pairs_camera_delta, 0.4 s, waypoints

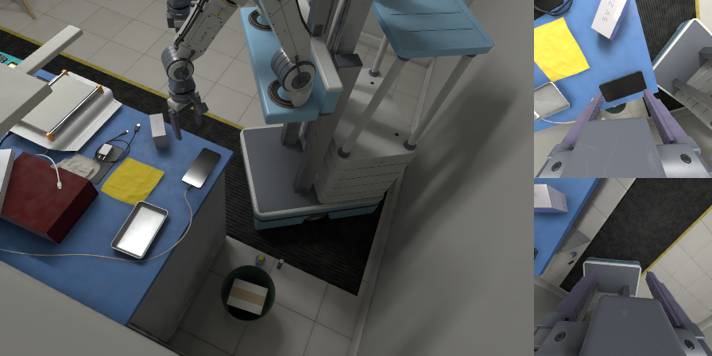R -285 -442 1171, -10 51 85, -19 -85 49, 80. L -236 -150 1021, -9 51 85, 63 -63 45, 70. Camera 1729, 10 -51 -86

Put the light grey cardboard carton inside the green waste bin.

R: position x=+0 y=+0 z=+0 rotation rx=+0.1 ry=+0.0 rz=+0.0 | L: position x=-118 y=-49 z=+74 rotation rx=-2.1 ry=+14.5 rz=+24.5 grip=-1
